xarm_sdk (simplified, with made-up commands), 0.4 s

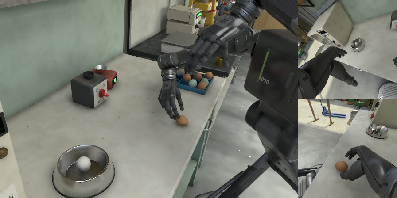R 313 -193 56, -35 35 -87, 71 70 0, 56, tips 15 12 125, 24 83 126, 6 83 125, -10 40 65, -21 39 59. L 379 23 362, 0 0 -100, -100 0 0, 96, tips 15 12 123, 21 -106 124, 4 -106 125, -13 -107 122, -28 -104 102. Camera 760 549 613, -33 -79 -51, -94 34 8
right.set_servo_cartesian([312.9, -192.7, 56.1, -179.8, -29.8, 134.4])
right.set_gripper_position(497)
right.move_thumb(15.3, 11.5, 124.6)
right.move_index(23.8, 82.5, 125.5)
right.move_middle(6.0, 82.9, 125.2)
right.move_ring(-10.0, 40.5, 65.4)
right.move_little(-21.2, 39.5, 59.0)
left.set_servo_cartesian([378.6, 23.4, 361.7, 179.9, 0.3, -90.0])
left.set_gripper_position(850)
left.move_thumb(15.0, 12.0, 123.1)
left.move_index(21.1, -105.6, 124.2)
left.move_middle(4.0, -106.2, 125.3)
left.move_ring(-12.6, -106.9, 121.5)
left.move_little(-28.2, -104.4, 102.2)

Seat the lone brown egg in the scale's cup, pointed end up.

right.set_servo_cartesian([304.2, -183.0, 28.0, -179.8, -29.8, 134.6])
right.set_gripper_position(489)
right.move_thumb(15.3, 12.0, 124.6)
right.move_index(23.9, 81.8, 125.0)
right.move_middle(6.0, 82.0, 125.1)
right.move_ring(-10.0, 40.8, 66.0)
right.move_little(-21.3, 39.3, 59.3)
left.set_servo_cartesian([378.8, 23.5, 361.8, 179.9, 0.3, -90.0])
